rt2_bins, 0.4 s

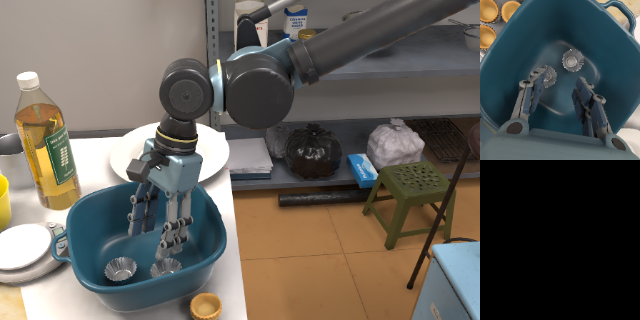R 218 790 78, -18 26 -95, 75 66 3, 60. Camera -347 705 621, 81 -8 -58, -9 -100 0

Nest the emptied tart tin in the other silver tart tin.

0 114 127 127 138 141 75 127
